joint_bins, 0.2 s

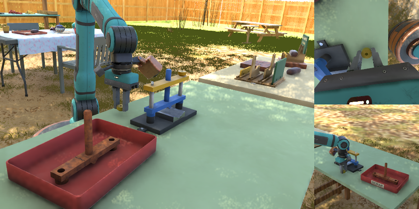R joints 15 5 103 0 73 -121, 669 -161 35, 0 0 -100, -97 -26 0, 28. Base. Camera 1402 -653 372, -70 63 -35, 65 76 6

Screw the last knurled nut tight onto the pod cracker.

127 129 112 128 142 103 0 128 128 128
